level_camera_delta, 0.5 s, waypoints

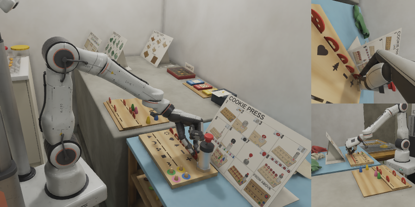R 207 636 876, 29 77 -57, 93 -10 35, 0, tips 22 52 177, 24 71 178, 9 64 89, -15 61 79, -31 59 72. Base. Camera 1520, 2 44 90, 100 -6 0

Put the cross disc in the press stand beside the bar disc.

R501515501t503513496i501496498m500500500r500500500l501499501 B500500500
